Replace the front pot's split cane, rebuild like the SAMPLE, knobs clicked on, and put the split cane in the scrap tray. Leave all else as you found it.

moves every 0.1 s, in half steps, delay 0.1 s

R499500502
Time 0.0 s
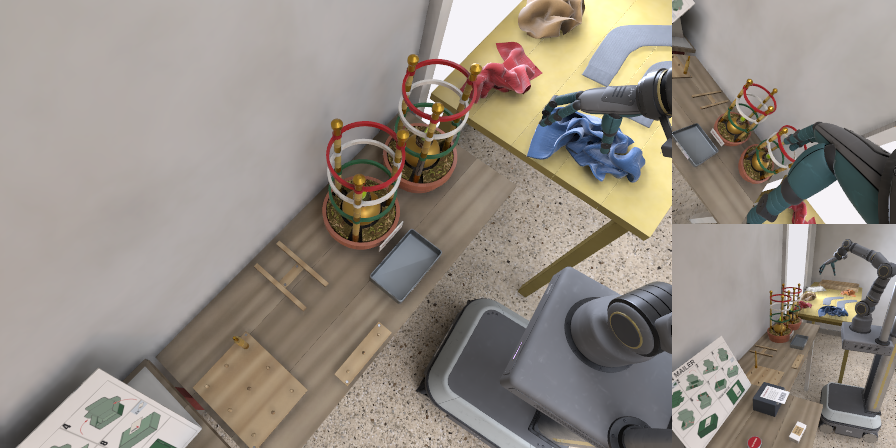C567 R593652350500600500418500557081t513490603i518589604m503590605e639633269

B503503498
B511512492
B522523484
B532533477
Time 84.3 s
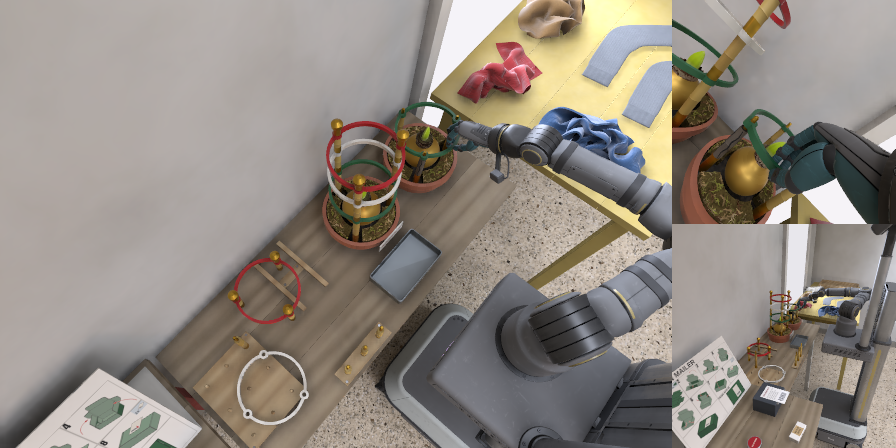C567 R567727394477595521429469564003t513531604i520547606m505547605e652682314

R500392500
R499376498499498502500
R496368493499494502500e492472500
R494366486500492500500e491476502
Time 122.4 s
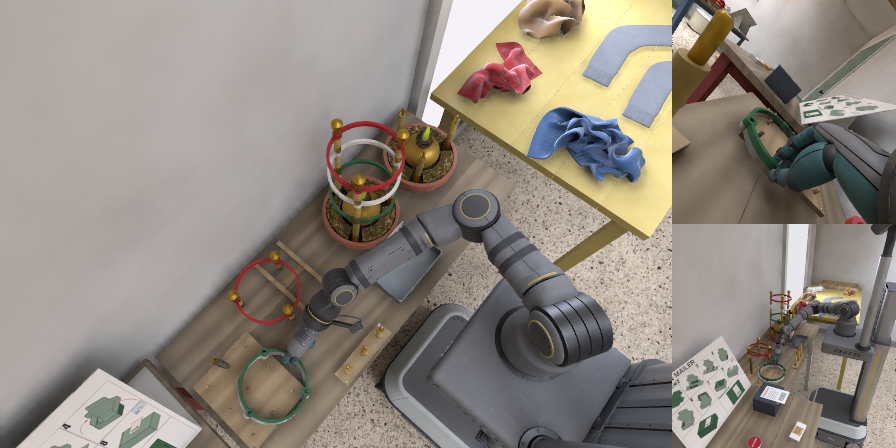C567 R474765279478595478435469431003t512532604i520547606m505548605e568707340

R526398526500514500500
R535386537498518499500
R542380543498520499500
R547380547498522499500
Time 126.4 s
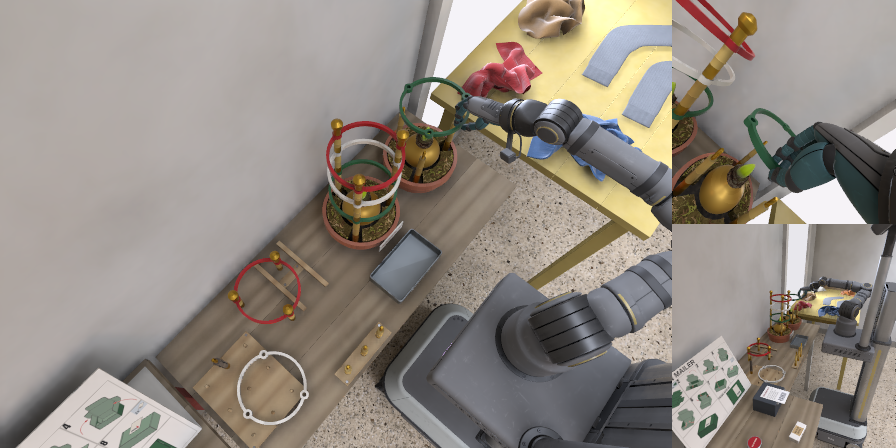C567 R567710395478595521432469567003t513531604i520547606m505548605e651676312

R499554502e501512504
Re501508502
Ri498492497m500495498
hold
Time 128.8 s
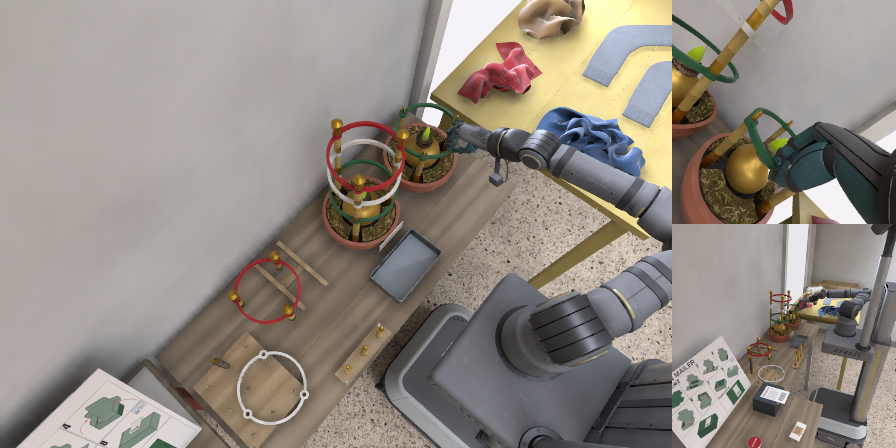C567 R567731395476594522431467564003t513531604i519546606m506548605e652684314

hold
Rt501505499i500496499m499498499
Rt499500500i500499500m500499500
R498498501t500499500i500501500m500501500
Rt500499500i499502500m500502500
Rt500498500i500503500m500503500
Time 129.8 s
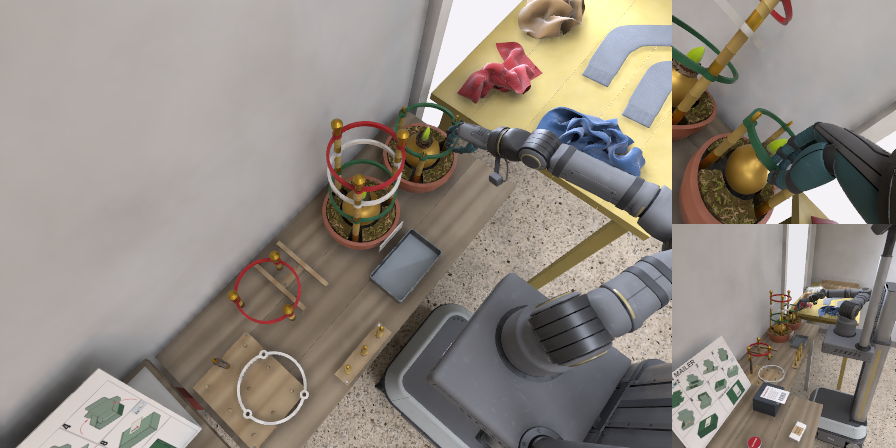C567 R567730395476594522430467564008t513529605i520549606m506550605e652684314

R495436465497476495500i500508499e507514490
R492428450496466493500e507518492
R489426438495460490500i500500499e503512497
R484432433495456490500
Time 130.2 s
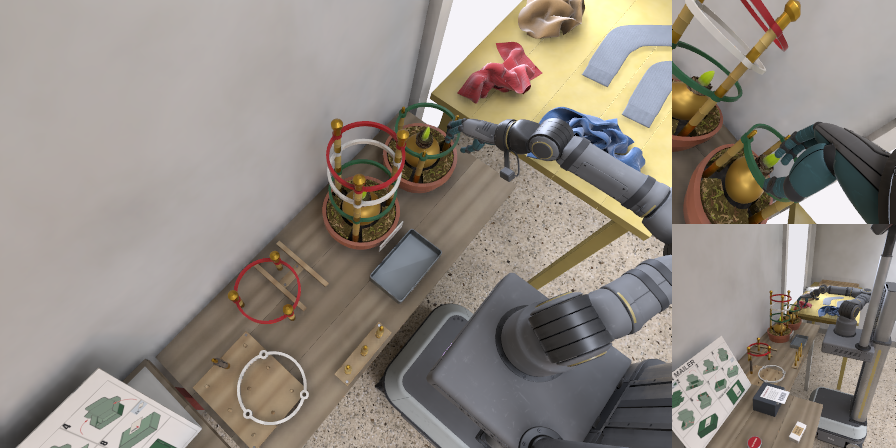C567 R567720390476595518423470556028t513519605i520560606m506559605e653685312

R479438427496456491500
R476448426496456491500
R473456421496456491500
R469464420496454491500
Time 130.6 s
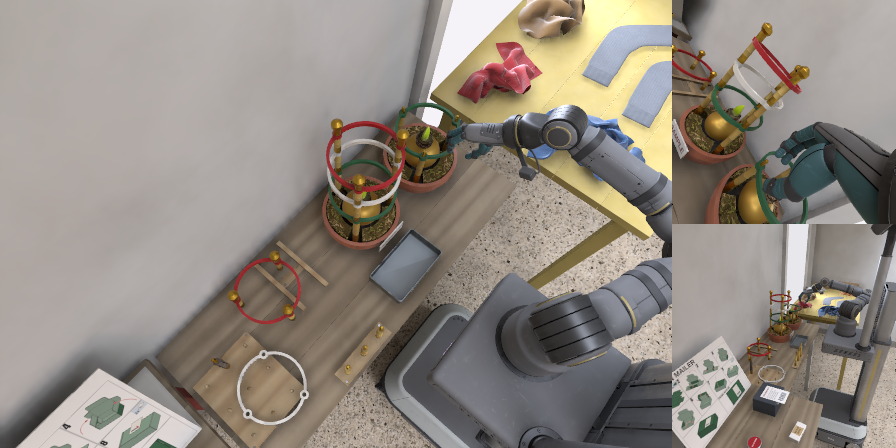C567 R564709377478597511409475534028t512519605i520559605m506560606e653686312

R466472417496454491500
R462484414498456491500e488502521
R459492413498456491500e487502523
R455500410500456492500e486506525
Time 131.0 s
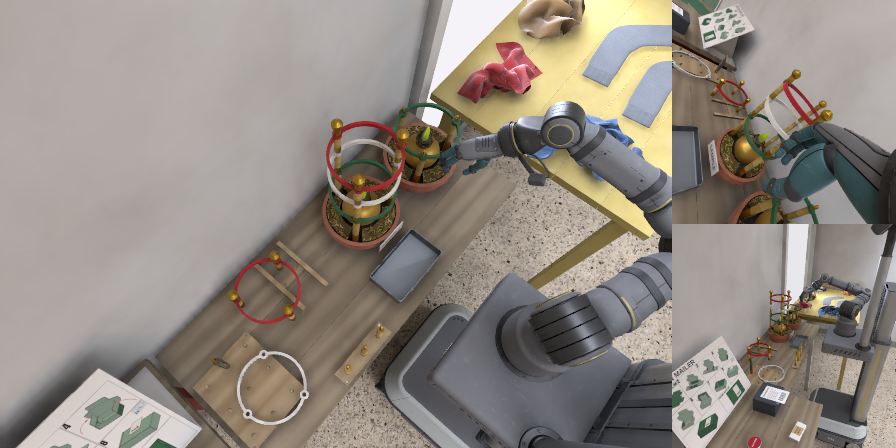C567 R559704362482598504402481509028t512519605i520559605m506560606e652685314

R453506409500456492500e481500530
R452514409500456492500e478500533
R452520409500456492500e475500536
R451526411500456494500
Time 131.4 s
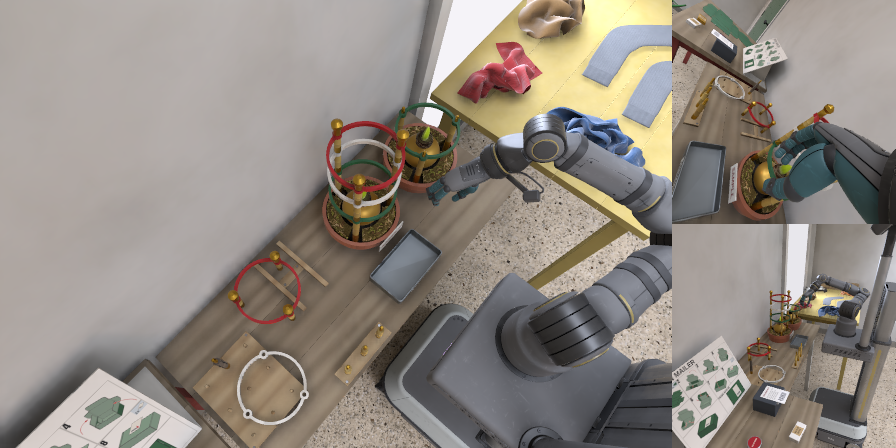C567 R552705346486599501402486483028t512519605i520559605m506560606e649686319

R451528411500456494500
R450532415502456494500
R451536417502456494500
R453540420502456494500
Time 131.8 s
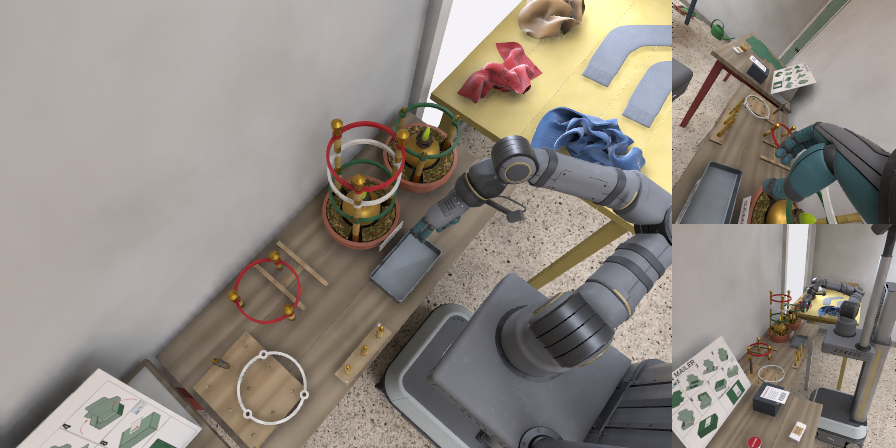C567 R543709330491600498410491457028t512519605i520559605m506560606e643685326

R454542422502456494500
R457544427501456496500e433504551
R457546431503456497500e429508550
R461546434503456497500e426510547
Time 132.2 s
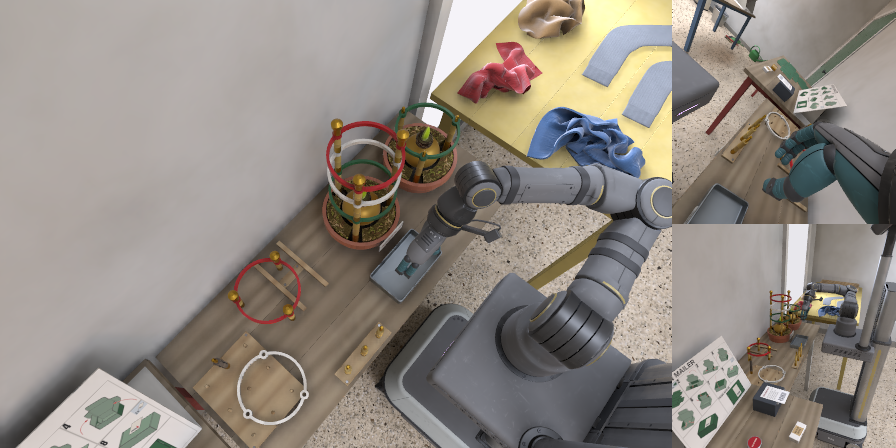C567 R536717316495600498425495435028t512519605i520559605m506560606e633684335

R463546439503456497500
R466548444501454498500
R468548451501454498500
R470550454502456499500
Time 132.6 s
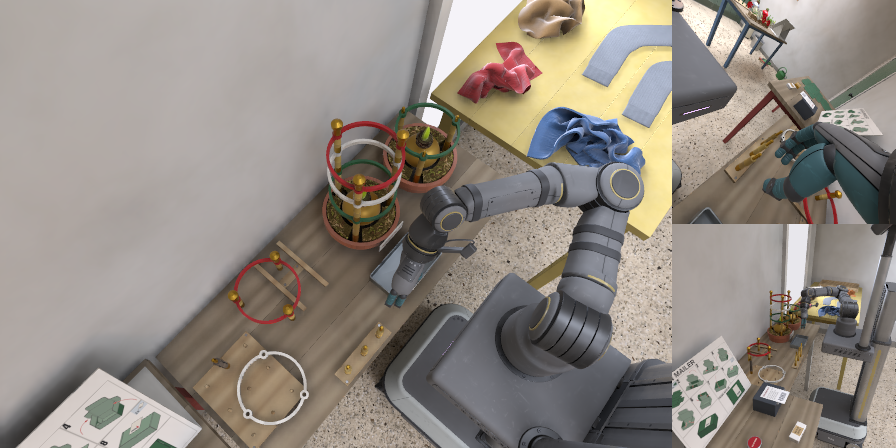C567 R529725305497600498445497417028t512519605i520559605m506560606e619686343

R471550456502456499500
R474554459502456499500
R477554464502458499500
R481550472502464499500e431528507
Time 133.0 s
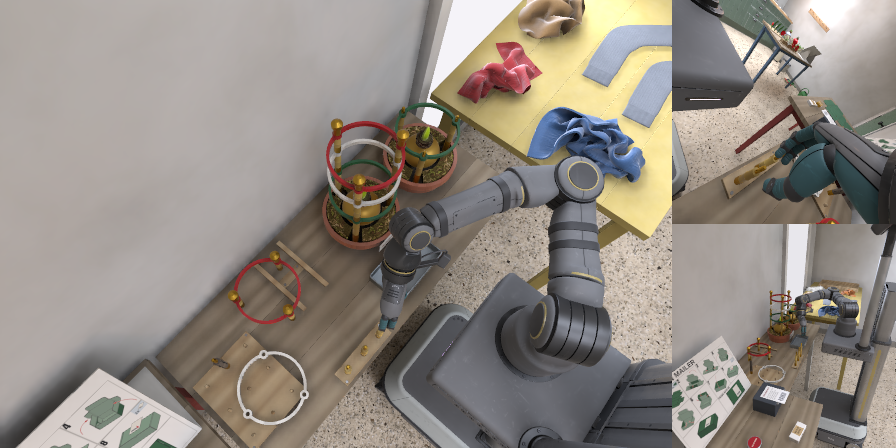C567 R524734297499600499470499405028t512519605i520559605m506560606e604689347

R487542480502472499500e449526504
R493526490500482500500
R497512497500492500500
R500502500
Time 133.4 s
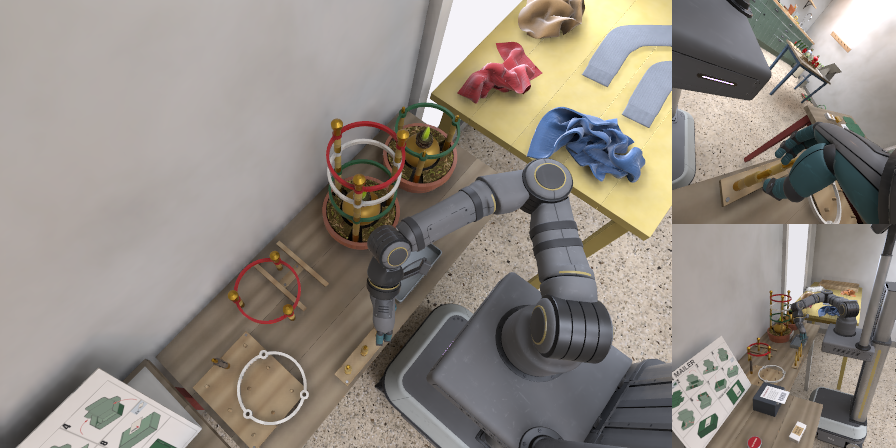C567 R522742293500600500488500401028t512519605i520559605m506560606e594693348

hold
hold
R499532502
R499564502502500501500
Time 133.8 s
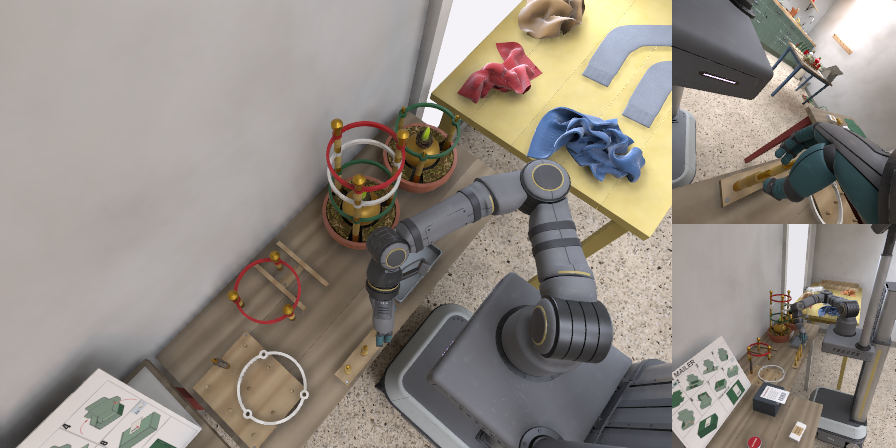C567 R522743293500600500489500401028t512519605i520559605m506560606e594693348

R499580502
R500570500t500503500i500498500m499497500
R500552500t500505499i500499500m499498499e494522498
R500536500t501507499i500498500m500497499e498518499
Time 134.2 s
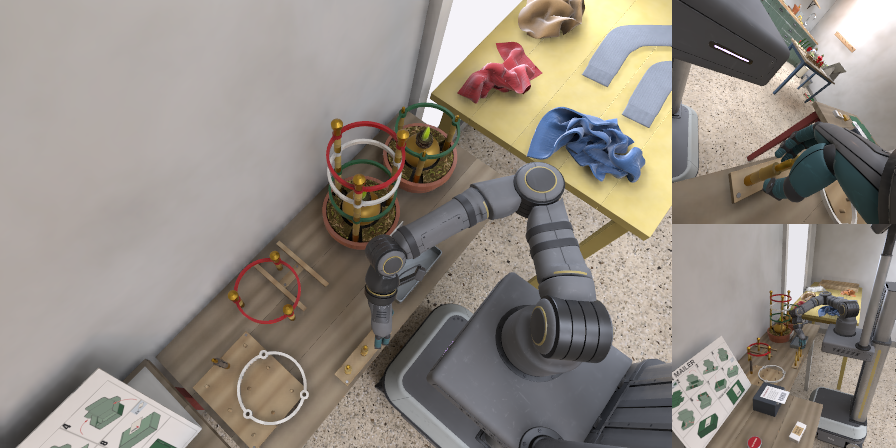C567 R522754293500600500489500401028t513519605i520559605m506559606e593696348

R499520502t500502500i501500500m500499500e499516498
Rt500504499i500498500m500498500e500504500
Rt500498500m500500501
Rt500501500i500498500m500498500
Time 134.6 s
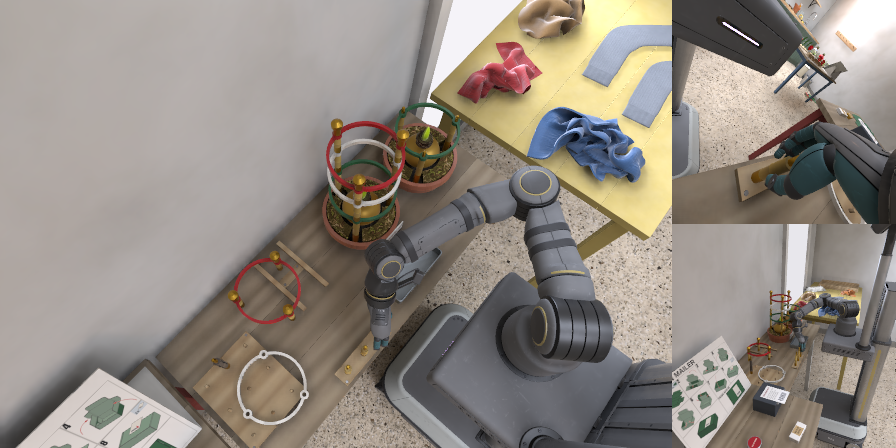C567 R521759293500600501489501401021t513524604i520558605m505557605e593699347

Rt500502500i500495500m500495500
hold
Rt500503500i500495500m500495500
Rt500503500i500495500m500495500
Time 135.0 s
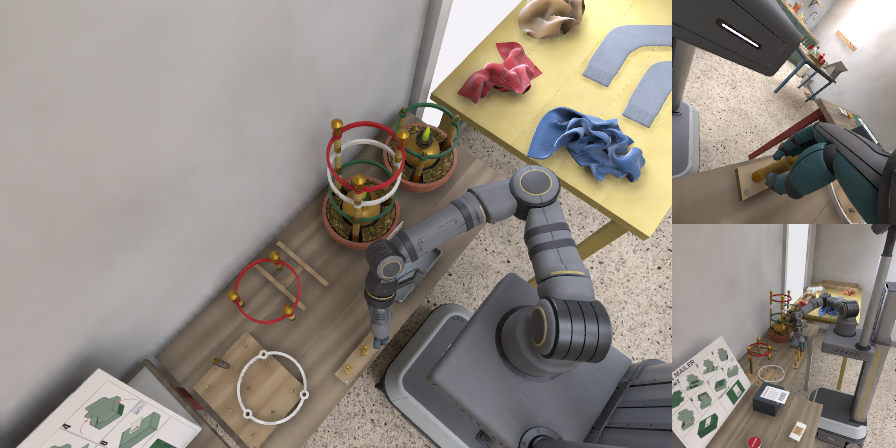C567 R522759293500600501489501401015t513526604i520553605m505553605e593699347

Rt500503500i500495500m500495500
Rt500499500i500495500m500495500
Rt500501499i500499499m500499499
Rt500506498i499499499m500498498
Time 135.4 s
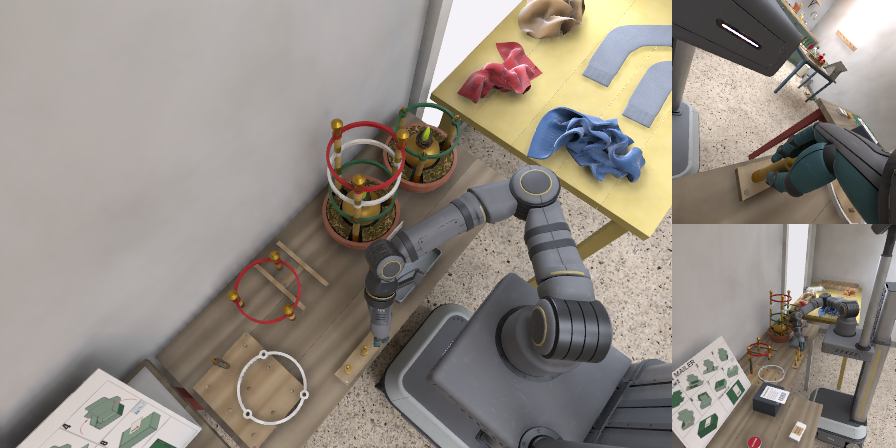C567 R522759293500600501489501401010t513526605i520549606m505549606e593699347

Rm500499499
hold
Ri500498499
hold
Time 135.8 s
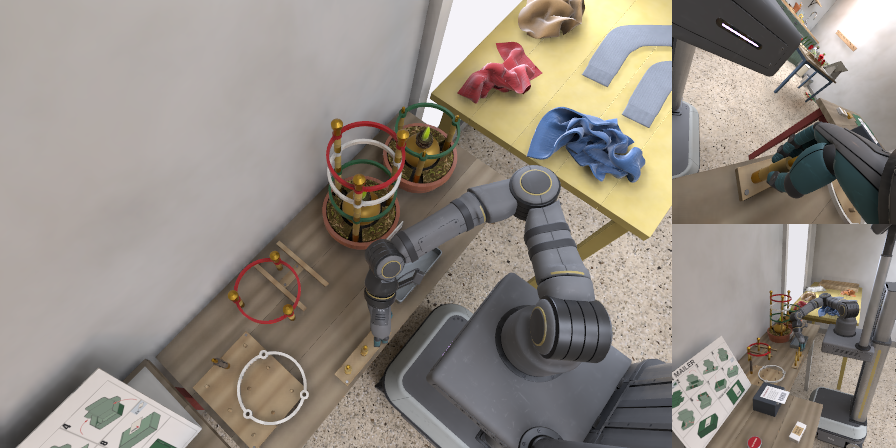C567 R522759293500600501489501401009t513527604i520550605m505549605e593699347

hold
R500482500
R500462500
R501434502500502500500
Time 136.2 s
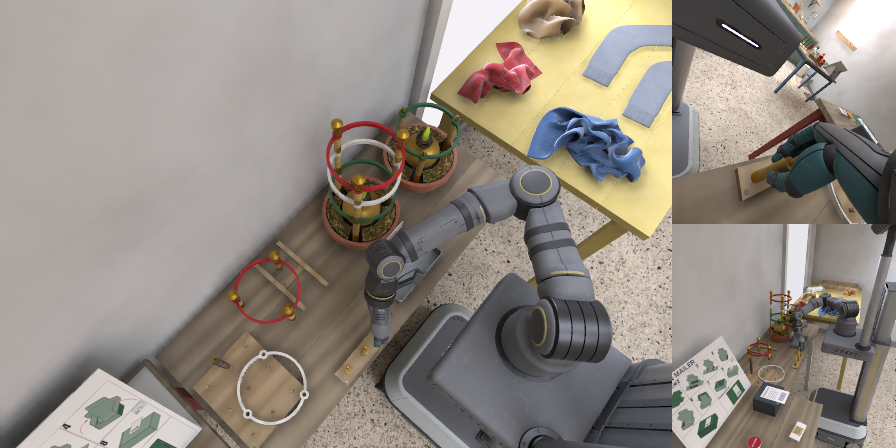C567 R521759293500600501489501401009t513528604i520549605m505549605e593698347

R504414507500506500500e518472501
R511396518501516498500
R516386530501528498500
R523388542501536498500
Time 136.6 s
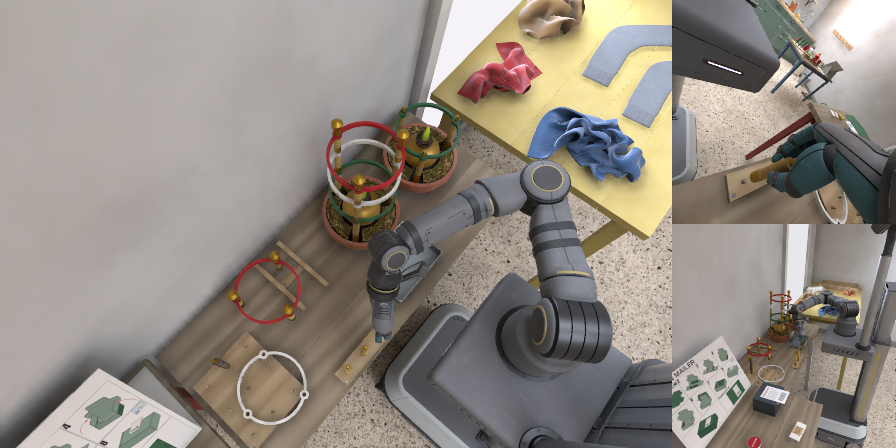C567 R522745294500600501485501401009t513528604i520549605m505549606e596693348

R527392550500542500500e575462486
R529404556500544500500
R530412561500544500500
R533424566501544498500t501505499m500497498
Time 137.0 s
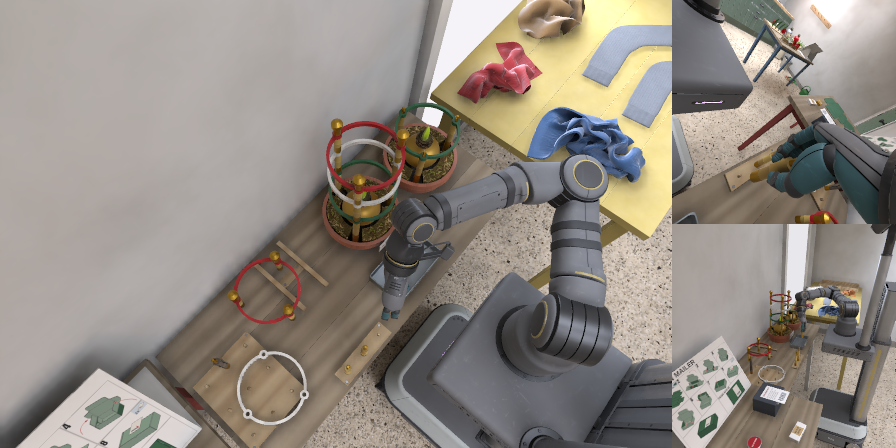C567 R526726302500600501463501407009t513528604i520549605m505549606e609686346

R536432571500544500500
R538440578500546500500
R539448582500546500500
R539458586499546498500
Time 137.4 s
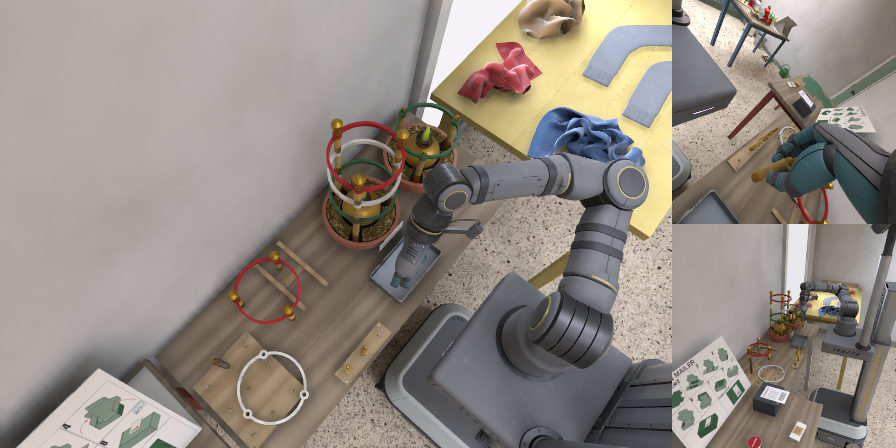C567 R532713314500600502439502421009t513528604i520549605m506549605e622681341

R540466591499544498500e553498468
R543474596501544498500
R544482600502544501500
R546490601500544500500
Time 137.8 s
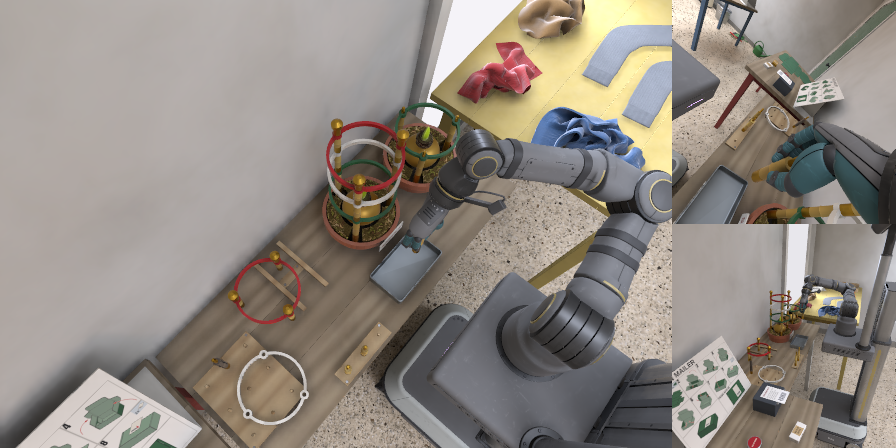C567 R539707330501600501420501440009t513528604i520549605m506549605e632680335

R545494603500544500500
R545498605501544498500
R544502607502544499500e520498481
R544506607501544498500e514502487
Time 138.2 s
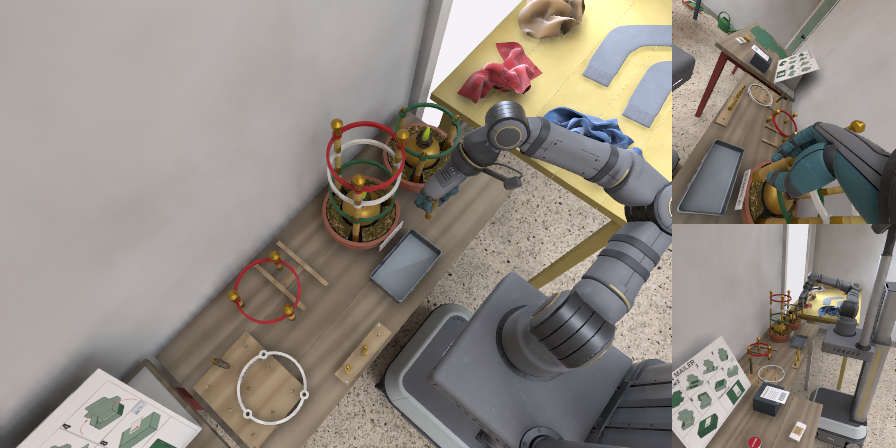C567 R547705348501600500407501464009t513528604i520549605m506549605e639679330

R546510607500544500500
R545512605500544500500
R543514604502544501500
R541514602502546499500
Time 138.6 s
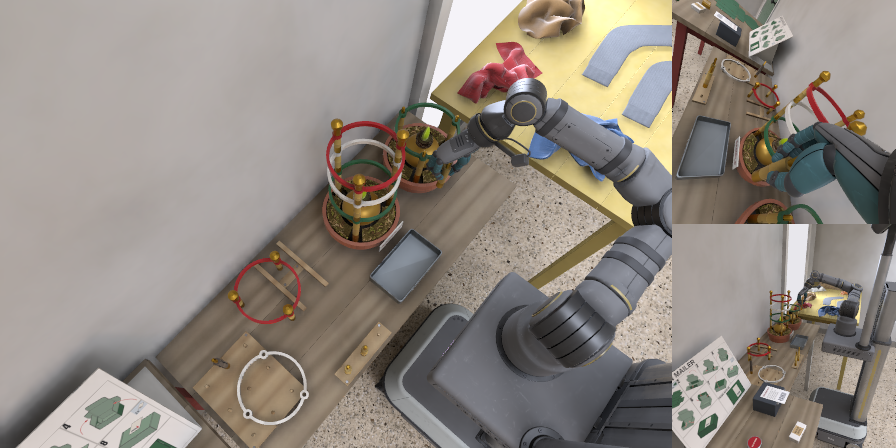C567 R555707366501600499401501490009t513528604i520549605m506549605e641680328

R538514599502546499500e498494499
R535512594502546499500e495496503
R533512589502544501500
R530508582502546501500
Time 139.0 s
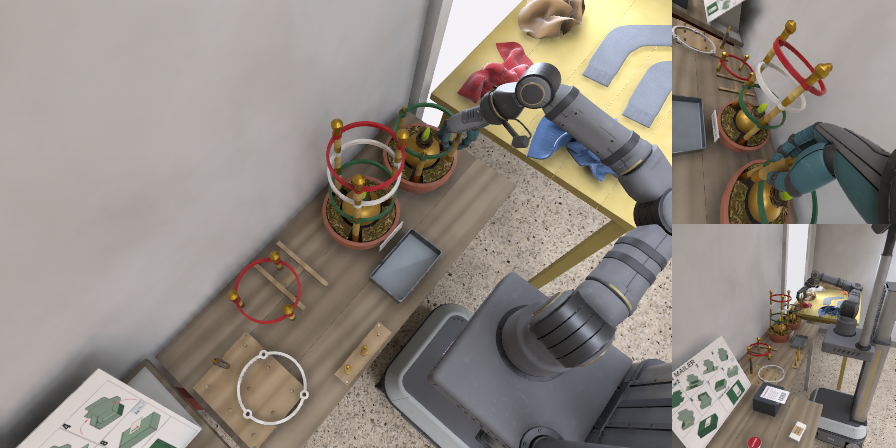C567 R562709384502600499402502518009t513528604i520549605m506549605e640679328

R526508576502546501500
R522504569502546501500
R519502564502546501500
R516500559502546501500
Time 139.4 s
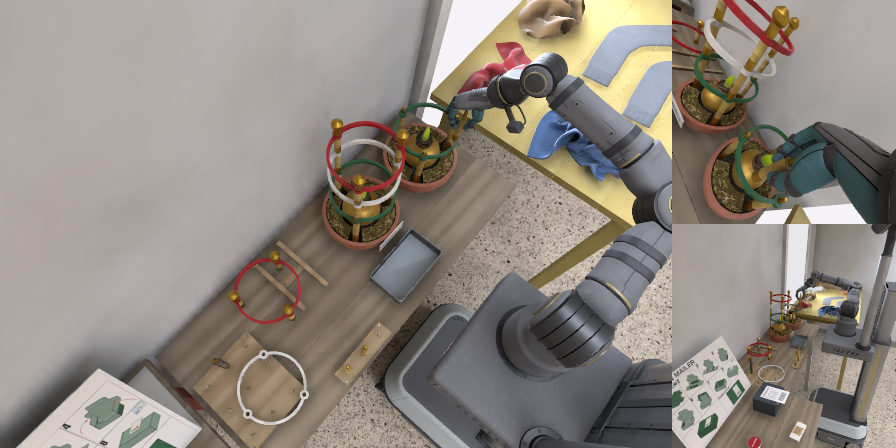C567 R567711398501600499410501544009t513528604i520549605m506549605e639676328

R513498554502546501500e486480504
R511498547502546501500e486480504
R509498542502544501500
R506500535502542501500
